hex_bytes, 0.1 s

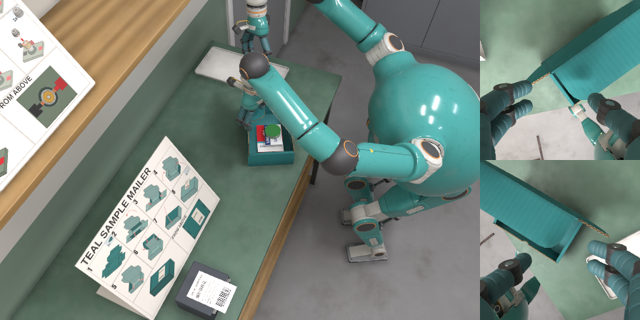R 21 926 1037, 0 97 -24, -56 20 80, 60, tips 0 -40 145, 12 37 146, -12 38 146. L 8 933 806, 0 98 20, 57 -16 80, 60, tips 0 39 146, 12 -38 147, -12 -38 146. Base. Camera 1199, -3 82 57, 100 4 0

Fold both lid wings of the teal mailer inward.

8158058127FA7E67F3857800800800800800800800800800800800800800800800876800800800800800800800800800800800800
